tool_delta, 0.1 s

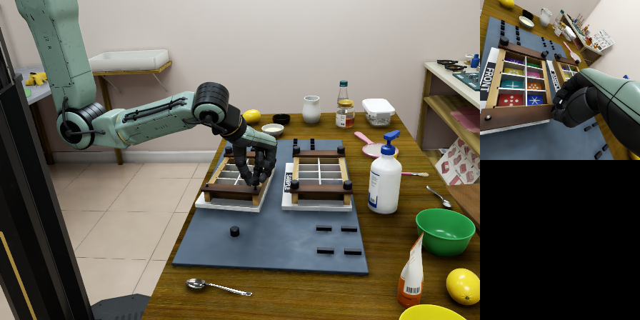R 5 472 892, 0 100 0, 76 0 65, 11, tips 19 42 148, 31 72 150, 7 72 150, -13 51 67. Base. Camera 577, -3 43 90, 100 7 0

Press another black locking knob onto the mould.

R500500500500500500489t502523492i498487495m500489495r500501500 B500500500
